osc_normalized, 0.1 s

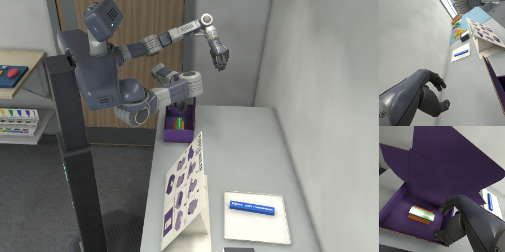R 426 155 958, -10 15 -98, 80 -58 -17, 45, tips 15 17 124, 24 76 126, 6 77 126, -10 41 66, -21 39 59. L 655 134 1165, 10 -17 -98, -1 98 -18, 29, tips 15 -25 124, 24 -69 125, 7 -69 125, -10 -40 66, -22 -40 59. Base. Camera -231 -1244 2001, 38 71 -60, 90 -44 4

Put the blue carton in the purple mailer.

[-0.049, -0.112, 0.087, 0.030, 0.035, -0.085, 0.07, 0.000, 0.000, 0.000, 0.000, 0.000, 0.000, 0.000, 0.000, 0.000, 0.000, 0.000, 0.000, 0.000, 0.000, 0.000, 0.000, 0.000, 0.000, 0.000, 0.000, 0.000, 0.40, 0.000, 0.000, 0.000, 0.000, 0.000, 0.000, 0.000, 0.000, 0.000, 0.000, 0.000, 0.000, 0.000, 0.000, 0.000, 0.000, 0.000, 0.000]
